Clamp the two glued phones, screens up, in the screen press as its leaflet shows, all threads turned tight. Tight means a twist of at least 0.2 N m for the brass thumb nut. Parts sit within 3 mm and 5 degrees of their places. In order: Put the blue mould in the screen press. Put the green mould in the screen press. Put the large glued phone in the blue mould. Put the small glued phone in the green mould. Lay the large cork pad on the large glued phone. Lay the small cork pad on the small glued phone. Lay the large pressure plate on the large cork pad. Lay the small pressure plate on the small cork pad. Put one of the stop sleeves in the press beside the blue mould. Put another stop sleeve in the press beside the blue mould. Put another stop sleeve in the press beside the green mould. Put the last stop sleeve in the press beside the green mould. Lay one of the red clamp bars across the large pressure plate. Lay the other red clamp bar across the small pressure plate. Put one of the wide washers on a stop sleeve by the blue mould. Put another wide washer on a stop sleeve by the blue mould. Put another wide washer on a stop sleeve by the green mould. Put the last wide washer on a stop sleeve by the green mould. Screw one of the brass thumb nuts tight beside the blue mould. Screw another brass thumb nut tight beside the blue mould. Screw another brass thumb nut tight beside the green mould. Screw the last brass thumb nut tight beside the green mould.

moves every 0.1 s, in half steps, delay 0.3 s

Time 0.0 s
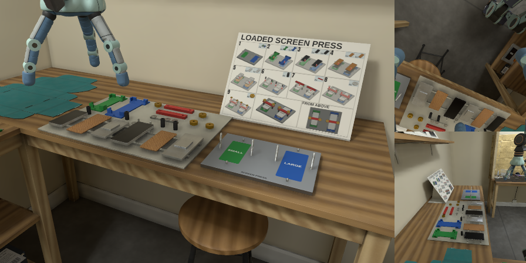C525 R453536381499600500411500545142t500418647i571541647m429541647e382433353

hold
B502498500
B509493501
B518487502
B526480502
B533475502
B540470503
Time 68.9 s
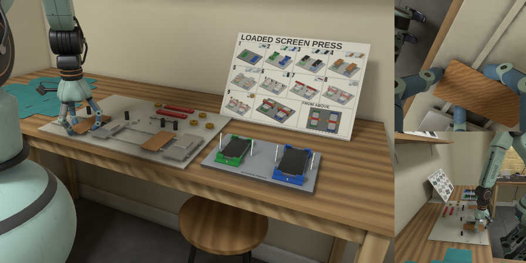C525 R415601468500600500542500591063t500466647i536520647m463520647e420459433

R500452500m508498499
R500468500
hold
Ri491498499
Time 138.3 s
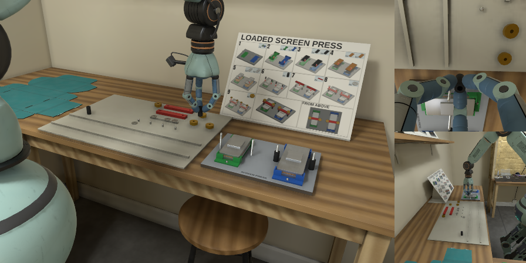C525 R507579454499600501580500560009t500487646i511505646m489506646e461456412

R582500452
R571504457499502497500
R553510469
R535516478
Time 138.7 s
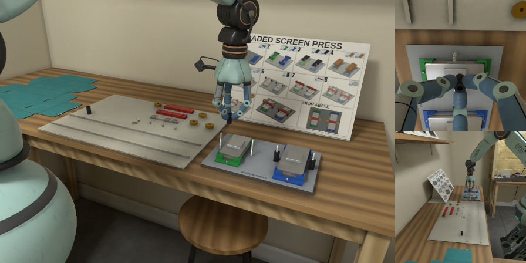C525 R526578443499600501581500558009t500487646i511505646m489506646e471459407

R517512490
R505504496
hold
hold
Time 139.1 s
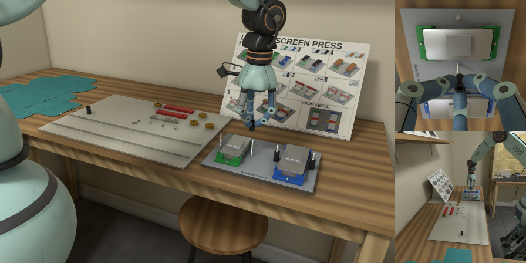C525 R538580436500600501582499558009t500487646i511505646m489506646e477464404

R500504500t500506497i492496496m507496497
R500508500499500502500
R500516500
R500522500
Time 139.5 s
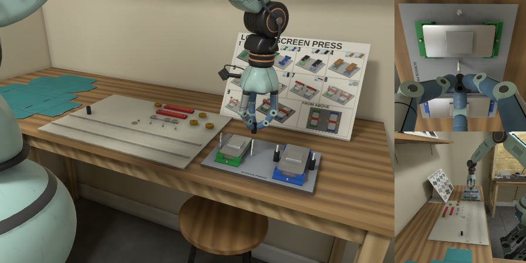C525 R538581435501600501582499558009t500487646i511505646m489506646e478464404

R500530500
R500536500
R500542500
R500542500
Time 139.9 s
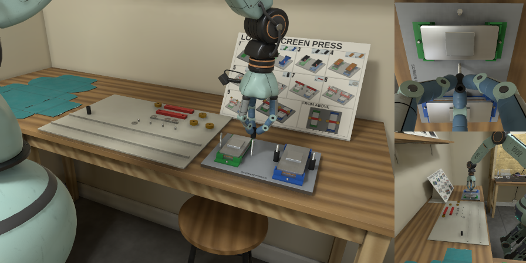C525 R538585435500600501582500558009t500487646i511506647m489506646e479466405

R500534500
R498526499
R500514500
hold
